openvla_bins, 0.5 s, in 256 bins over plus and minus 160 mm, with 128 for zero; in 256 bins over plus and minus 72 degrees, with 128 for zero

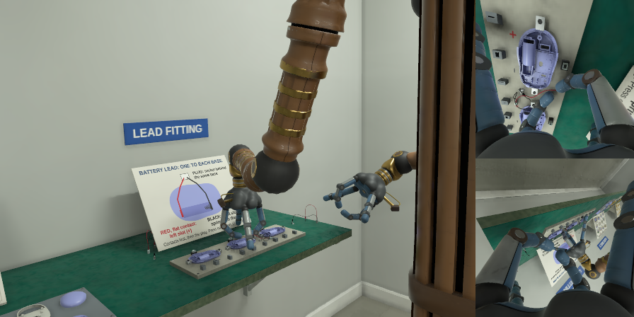R 353 180 1291, -80 59 -7, -57 -80 -20, 12, tips 0 -16 163, 146 0 158, 0 16 163, -146 0 158. L 21 273 1283, 5 100 9, -99 6 -12, 12, tips 0 16 163, 146 0 157, 0 -16 162, -146 0 157. Base. Camera 1302, -4 -99 -13

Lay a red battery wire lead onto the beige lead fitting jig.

128 128 128 128 128 128 15 128 128 128 128 128 128 128 128 128 128 128 128 128 130 128 128 128 128 16 128 128 128 128 128 128 128 128 128 128 128 128 128 128 128
